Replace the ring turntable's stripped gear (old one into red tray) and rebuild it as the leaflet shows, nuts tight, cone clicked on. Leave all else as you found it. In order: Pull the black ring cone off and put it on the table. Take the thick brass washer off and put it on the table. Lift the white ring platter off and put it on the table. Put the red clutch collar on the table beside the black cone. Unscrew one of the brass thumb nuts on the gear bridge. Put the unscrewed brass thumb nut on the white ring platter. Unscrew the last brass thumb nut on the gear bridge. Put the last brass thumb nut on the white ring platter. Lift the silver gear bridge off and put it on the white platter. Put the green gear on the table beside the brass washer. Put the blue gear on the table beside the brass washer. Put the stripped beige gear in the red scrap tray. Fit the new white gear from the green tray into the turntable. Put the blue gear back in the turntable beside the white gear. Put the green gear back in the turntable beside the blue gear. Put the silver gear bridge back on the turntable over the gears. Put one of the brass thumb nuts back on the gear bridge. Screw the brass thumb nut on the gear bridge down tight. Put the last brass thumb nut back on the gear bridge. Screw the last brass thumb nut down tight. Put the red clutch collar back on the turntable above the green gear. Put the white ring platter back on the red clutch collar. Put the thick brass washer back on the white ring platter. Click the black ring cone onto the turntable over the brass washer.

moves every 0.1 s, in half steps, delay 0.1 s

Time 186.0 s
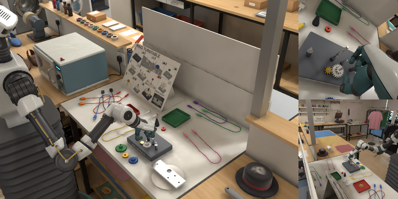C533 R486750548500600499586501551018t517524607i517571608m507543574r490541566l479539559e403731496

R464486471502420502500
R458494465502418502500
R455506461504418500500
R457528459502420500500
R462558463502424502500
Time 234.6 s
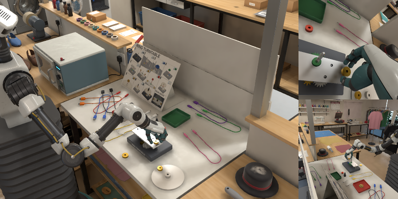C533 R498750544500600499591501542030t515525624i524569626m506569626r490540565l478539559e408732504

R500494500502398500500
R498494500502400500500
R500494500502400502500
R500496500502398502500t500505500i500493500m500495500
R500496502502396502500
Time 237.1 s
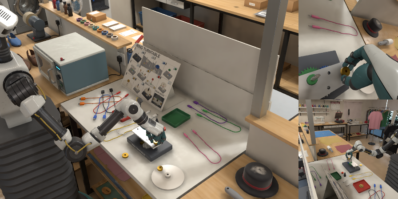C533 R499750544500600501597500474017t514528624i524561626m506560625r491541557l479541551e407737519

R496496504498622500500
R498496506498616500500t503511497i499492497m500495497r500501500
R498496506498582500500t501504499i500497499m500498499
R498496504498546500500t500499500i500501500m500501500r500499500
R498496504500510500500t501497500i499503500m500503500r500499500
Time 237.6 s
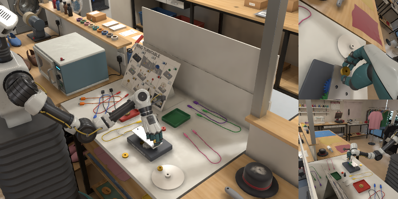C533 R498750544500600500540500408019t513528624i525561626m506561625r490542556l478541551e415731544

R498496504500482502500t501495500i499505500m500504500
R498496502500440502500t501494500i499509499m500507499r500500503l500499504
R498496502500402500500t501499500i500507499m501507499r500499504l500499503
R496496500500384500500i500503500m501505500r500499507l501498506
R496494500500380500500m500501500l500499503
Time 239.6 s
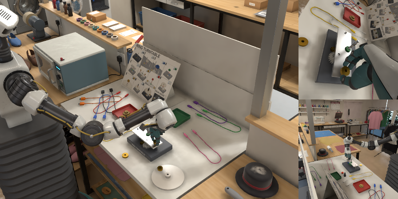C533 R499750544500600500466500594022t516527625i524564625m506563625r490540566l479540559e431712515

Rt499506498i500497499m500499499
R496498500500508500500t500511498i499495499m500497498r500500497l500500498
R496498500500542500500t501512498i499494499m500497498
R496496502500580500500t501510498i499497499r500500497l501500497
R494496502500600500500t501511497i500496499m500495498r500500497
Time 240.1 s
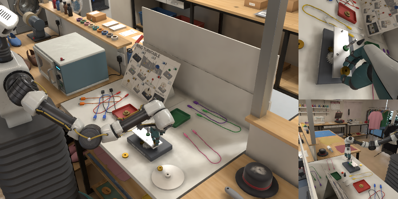C533 R499750544500600500485500599019t515529624i523563625m506563625r490540564l479540558e429714512

R496496502500604500500t502512497i499495499r500500497l501500498
R496496504500602500500t503513496i499494498m500493497r500500497l500500498
R496496506500600498500r500500497l500500498
R496496506500602498500m499492497l500500498
R496496504500606498500r500501497l500501498
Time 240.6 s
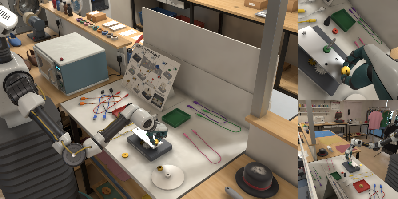C533 R498750544499600499568501573018t514530624i523562625m506563625r490540560l479540554e414723495

R498496504500610498500t504514496l500501498
R498496504500612498500
R498496504498610498500
R498496504498614500500r499501499l500501499
R498496502498618500500
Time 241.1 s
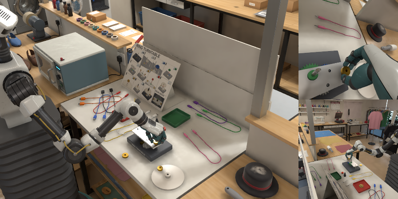C533 R498750544500600501599500484018t515530624i523563625m505563625r490541557l479541552e407737516

R498496502498622500500
R498496504498622500500r500502499
R498496504498602500500t502507498i500497499m500496498r500501500
R498496502498566500500t499500500i500499500m500499500r500499500
Rt500497500i500502500m500502500
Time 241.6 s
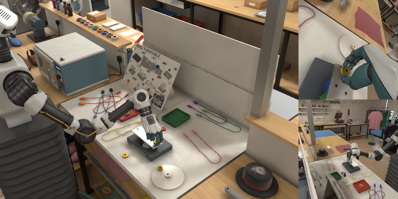C533 R498750544500600501543501410018t515530624i524563625m505563625r490542556l478542551e414732543

R498496502498498500500t500496500i500504500m500504500r500499500
R498496502500462500500t501497500
R498496502500418500500
R496496500500388500500m500502500r500500501l500499501
R496494500500380500500i500501500r500498503l500498504
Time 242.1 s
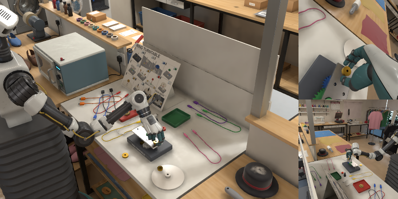C533 R498751545500600500570501428026t515525624i524567625m505567625r490541556l478542551e412734541

R496494500500382500500m501501500r500499506l500499503
R498496502500386498500i500501500m501501500l501499505
R498496502502388500500r500500503
R498494502502388500500r500500502l501499504
R496494502502390500500i500501500r500500502
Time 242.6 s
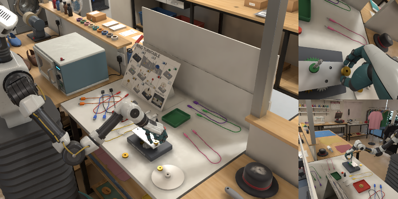C533 R498751544500600499597501523028t515525624i524568625m506569625r490540563l479539557e407735511

R496496502502394500500r500500502
R498494500504398502500r500500502l500500501
R500494500504400502500
R500494500502400500500r500501501
R500494500502398500500t500504500i500497500m500495500
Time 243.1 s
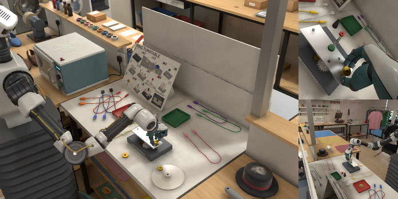C533 R498751544500600499530501595029t515525624i524569625m506569625r490540566l479539559e419720499

R500496500502398502500
R500496502502404502500t500504500i500497500m500495500
R496494504500436500500t500504500i500497500m500495500
R494494502500474500500t500499500i500497500m500495500
R494494500i500497501m500495500
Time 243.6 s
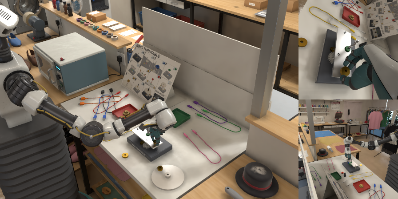C533 R498751544500600500467500594021t516527625i524564625m506562626r490540566l479539559e431712515

Ri500497501m500500499
R496496500498500500500i500496500m500501499
Ri500494500
Rt500504499i499497499m500497499
R498496500500522500500t500509498i499496498m500494498r500500498l500500499
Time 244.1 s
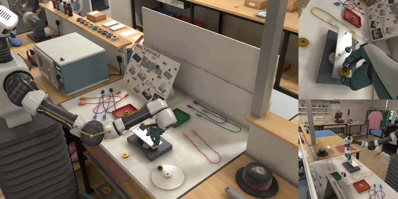C533 R498750545500600500467500594021t516526624i524561626m506563625r490540566l479539559e432712516

R498498498500562500500t500508499m500495499r500500497l501500497
R498496498498594498500t500509498
R496496500500602498500t501510498i499494499m500495499r500500497l501501497
R496496502500602498500t501510497i498493498m500493497r500500497l500500498
R496496502500600500500t502512497i498492498m499492497l500500498
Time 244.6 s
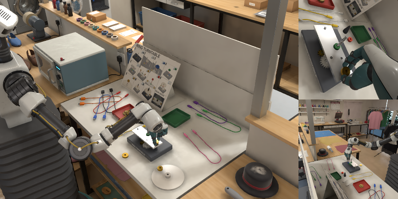C533 R498750544500600500530501595018t514529624i524561626m506562626r490540562l479540556e421719500

R496498504500602500500t503513496i498492497m499491496r500500497l500500498
R496498502500602498500l500501498
R496496502500608498500r500501497l500501498
R496496502500610498500l500501498
R498496502498610500500
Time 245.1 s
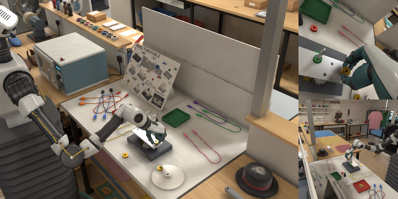C533 R498750544500600501594500533017t514529624i524561625m506562625r490541558l479540553e409730501

R498496502498612500500r499501499l500501499
R496496502498618500500
R496496502498622500500
R496496502498622502500t503513497r500501499l500501499
R496496504498616502500t502510498i499494498m500494498
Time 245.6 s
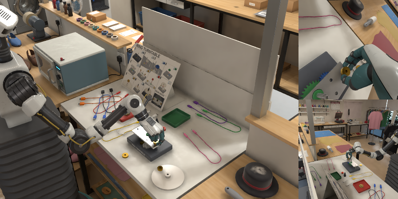C533 R498751544500600501570501429017t515529624i524561625m506561625r490542557l478542551e411735537

R496496504496586500500t501503499i500498499m500498499l501500500
R496496504498544500500t500499500i500501500m500501500r500499501l500499501
R496496504500510502500t500497500i500503500m500503500
R496496502500482502500t500495500i500505500m500504500
R498496502500440500500t500496500
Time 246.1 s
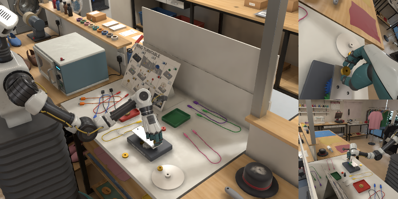C533 R498750544500600501539501408022t515527624i524564625m506564626r490541557l478541552e416730545

R498496502500402500500t500499500m500502500
R496496500500382500500i500502500m500502500
R496496500500378500500i499502500m500502500r500499504l501499503
R498496500500382498500
R498494502502388498500l500500504
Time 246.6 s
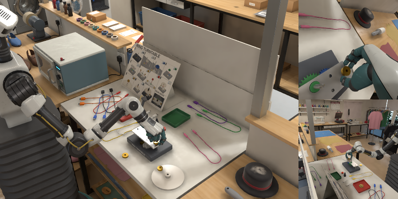C533 R498751544499600500597501474028t515525624i524568625m506568625r490540559l478540553e408737527

R496494504502388500500m501501500r500501504l500500503
R496496504502390502500l500500503
R498496502502392500500r500501503
R498494500502396500500r500500502
R500494500502398500500l501500501
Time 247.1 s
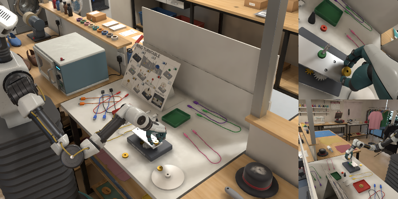C533 R498751544500600499569501572029t515525624i523569625m507569625r490541564l478540558e412725496

R500494500502398502500
R500494500502400502500t500503500i500497500m500496500r500499501l501499502
R500496500502398500500t500504500i500495500m500495500l500499501
R500496500502396500500m500494500
R498494502502416500500t500501500i500495500m500494500
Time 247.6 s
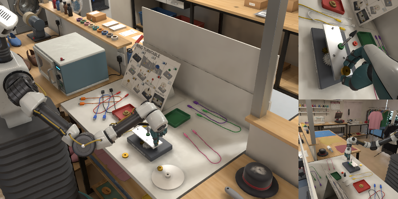C533 R498751544500600499495501600023t515527624i523565625m507565626r490540566l479539560e424717505

R494494504500456502500t500498500i500499500m500494500
Rm500494500
Rt500502500i500498500m500499500
R496496498t501508499i500496499m500497498r500500499l501500499
Rt501513497i499493498m499495496r500500497l501500497
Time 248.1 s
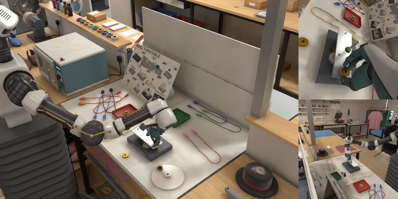C533 R498750545500600500466500594020t515526624i523563626m507560626r490540566l478539560e432712516

R496496500500508500500t501515496i499492497m499492496
R496496500500542500500i499493498r500500497l501500497
R496496500500580498500t501509498i499494499m500494498r500500497l500500498
R496496500500600498500t502510498l500500498
R496496500500602500500t502511497i499493498r500500497l500500498
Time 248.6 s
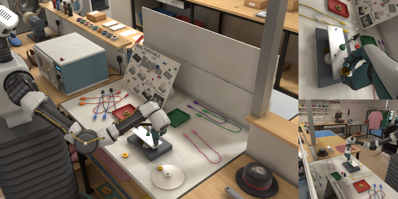C533 R498751544500600499503500600017t514529624i524562626m506560625r490540562l479539555e426716507

R496496502500602500500t503513497m500492497l500501498
R496498502500602500500t504514496i499492497r500501497l500501498
R494496504500602498500l500501498
R494496504500604498500r500501498l500501498
R496496504500610498500r500501498
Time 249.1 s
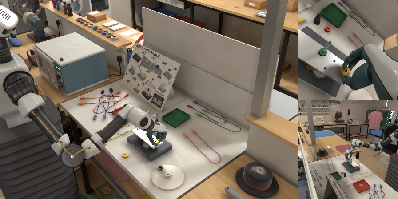C533 R499751544500600500581500559017t513529624i524562625m506561626r490541558l478541552e412725496

R496496504500612500500
R496496504498616500500
R496498504498618500500t505513496r499502499l500501499
R496498504498620500500
R496498504498622500500
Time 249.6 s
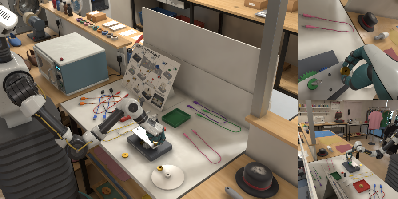C533 R498751544500600501593500462017t514529624i524562625m506561626r490542556l478542551e407738523

R498496504498622502500t505513497
R498496504498598502500t502506499i499496499m500496499
R498496506498562500500t499500500i500501500m500501500
Rt500498500i500503500m500503500
R498496504500496500500t500496500i500504500m500504500
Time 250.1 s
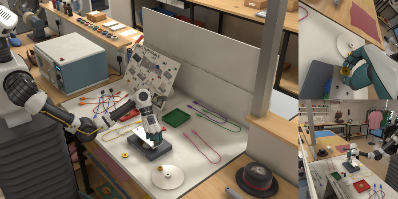C533 R498751544500600500537500407019t513528624i524563625m506562626r490543556l478542550e416730545

R498498502500456500500t501495500i500506500m500508499r500499502l500499501
R498496502500414500500t501498500m500507499r500499504l501498505
R496496500500388500500i500502500m500506499r501497505l501497505
R496494500500378500500m500501500r500499506l501498505
R496496500500378500500m500499500l500500503
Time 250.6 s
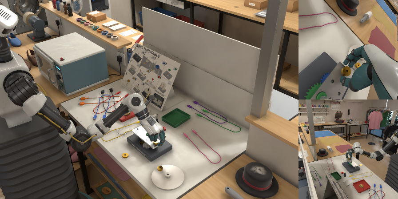C533 R498751544500600500584500446031t514524624i524569625m506571625r490541560l479539555e410736535

R498494502500380500500m500498500r500500504l500500503
R498494504502386500500r500500502
R498494504502388500500r500500502
R496496502502390500500l501500501
R498496500504396500500
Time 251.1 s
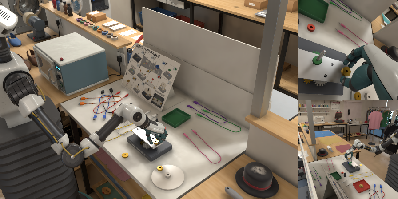C533 R498751544500600498584501554029t515525624i524569625m506569625r490541565l479539559e410728499

R498494500504400502500
R500494500502398500500
R500494500502398500500
R500494500502398500500t500504500i500495500m500496500
R500496500502396502500
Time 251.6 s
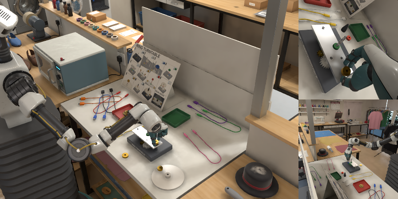C533 R498751544500600499518501598029t515525624i524568625m506569625r490541565l479539559e419720499

R498496502500408500500t500504500i500495500m500495500
R496494504500444500500t500504500i499494500m500495500
Rt500499500
Ri500499500m500495500
Rm500495500
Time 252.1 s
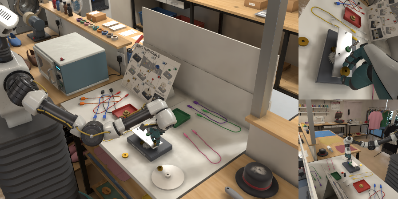C533 R498751544500600500466500594021t514526625i524562626m506562625r490541565l479539559e431712516

Rt501503500i500497499m500499500
R498496500500530500500t501509498i499494498m500498498r500500499l500500499
R498498500500572500500t502514497i499491498m500496497r500500497l500500497
R496496498500596500500t501512497i499493498
R494496500500600500500t502513497i498492498m499495498r500500497
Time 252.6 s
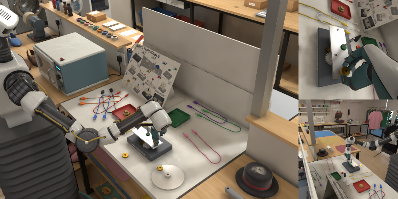C533 R499751544500600499498501600018t514528624i524561626m507561625r490541564l479539557e427716509

R494496502500602500500i498491497m499493497r500500497l501501498
R496496504500602498500t504514496l501501498
R496496504500602498500t505513496r500500497l501501498
R496496504500604498500l500500498
R496496504500608498500r500501497l500500498
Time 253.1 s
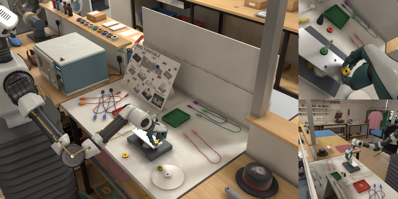C533 R499751544500600500577500563017t513529624i524561626m506561625r490541560l479540554e412725496

R496496504500612500500
R496496504498614500500r500501498l500501498
R496496504498616500500
R496496504498620500500
R496496504498622500500t505513497r499501499l500501499
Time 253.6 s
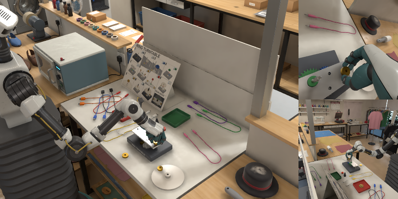C533 R498751544500600501595500468017t513529624i524561626m506561625r490542557l479541551e407737521

R498496504498622502500
R498496504498610502500t503508498i499494498m500496498r500501500
R498496504498574500500t500502500i500499500m500499500r501499500l500499500
R498496504498534500500t500498500i500502500m500502500r501499501
R498496504498502500500t500497500i500504500m500504500
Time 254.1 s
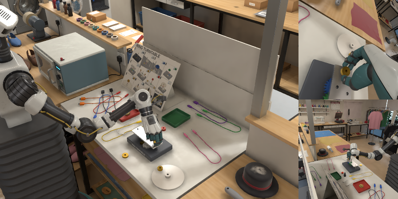C533 R498751544501600501538500408019t513528624i525561626m506562625r490542556l478541551e415731544

R496496504500470502500t501496500i500505500m500505500
R496496502500428502500m500503500
R496496500500394500500t500499500m500502500
R496496500500380498500t501501500i500503500m500502500r499499502l500500503
R498494500500380498500t501501500r500498503l501499503
